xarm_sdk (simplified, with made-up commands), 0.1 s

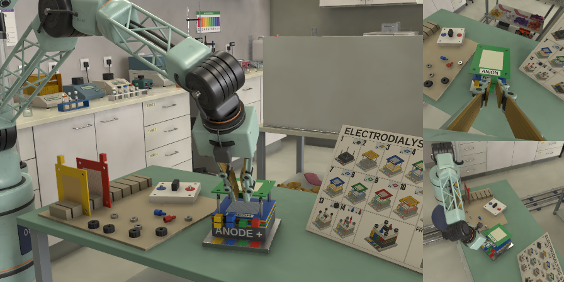R 893 -352 1004, 8 54 -84, 99 -15 0, 16. Base. Camera 1005 -1465 1397, -15 96 -23, 99 15 -3
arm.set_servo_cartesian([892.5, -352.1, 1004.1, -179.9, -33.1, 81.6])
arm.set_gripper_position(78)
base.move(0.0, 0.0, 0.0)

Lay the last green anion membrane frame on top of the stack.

arm.set_servo_cartesian([892.5, -352.3, 982.5, -180.0, -32.9, 81.6])
arm.set_gripper_position(53)
base.move(0.1, 0.1, 0.0)
